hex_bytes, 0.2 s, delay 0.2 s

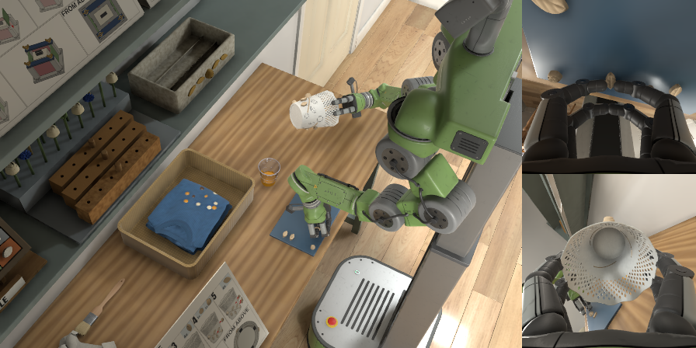R 273 1445 1432, -89 -14 -43, -39 71 58, 112, tips 18 -64 147, 18 64 147, -18 64 147, -18 -62 147. L 253 1590 1030, 34 94 -6, 16 0 99, 7, tips 18 13 131, 18 -10 131, -18 -6 130, -18 6 130. Base. Camera 1606, 2 78 62, 100 -3 0

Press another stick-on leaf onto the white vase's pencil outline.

8008008008008008003B18008008008008008008008008008008008007D885C73185781890EFFF8008008008008117F98008137F58007ED7F4800800800
